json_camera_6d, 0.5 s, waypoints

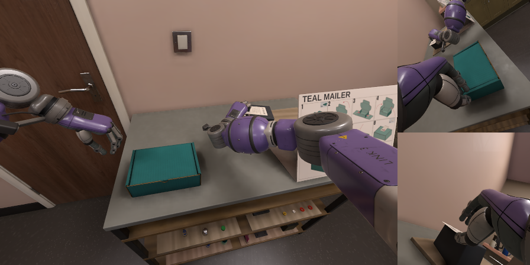R 196 -93 681, 52 -3 85, 32 -92 -23, 26, tips 15 26 124, 21 67 125, 4 67 125, -12 68 121. L -271 52 436, -1 77 64, -94 20 -26, 8, tips 15 -35 125, 21 -59 126, 4 -59 125, -13 -59 122. Base. Head -14 40. Camera 1311, 0 -77 -64
{"right": {"position": [0.196, -0.093, 0.681], "rotation": [-0.788, -0.396, 0.471, 0.324, -0.918, -0.229], "gripper": 0.026, "thumb": [0.015, 0.026, 0.124], "index": [0.021, 0.067, 0.125], "middle": [0.004, 0.067, 0.125], "ring": [-0.012, 0.068, 0.121]}, "left": {"position": [-0.271, 0.052, 0.436], "rotation": [0.333, 0.606, -0.723, -0.943, 0.203, -0.264], "gripper": 0.008, "thumb": [0.015, -0.035, 0.125], "index": [0.021, -0.059, 0.126], "middle": [0.004, -0.059, 0.125], "ring": [-0.013, -0.059, 0.122]}, "base": [0.000, 0.000, 0.000], "head": [-0.250, 0.698]}

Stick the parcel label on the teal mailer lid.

{"right": {"position": [0.206, -0.086, 0.703], "rotation": [-0.791, -0.389, 0.472, 0.284, -0.917, -0.280], "gripper": 0.022, "thumb": [0.015, 0.028, 0.124], "index": [0.021, 0.065, 0.125], "middle": [0.004, 0.066, 0.125], "ring": [-0.012, 0.066, 0.121]}, "left": {"position": [-0.271, 0.052, 0.436], "rotation": [0.333, 0.606, -0.723, -0.943, 0.204, -0.263], "gripper": 0.008, "thumb": [0.015, -0.036, 0.125], "index": [0.021, -0.059, 0.126], "middle": [0.004, -0.059, 0.125], "ring": [-0.013, -0.059, 0.122]}, "base": [0.000, 0.000, 0.000], "head": [-0.250, 0.698]}
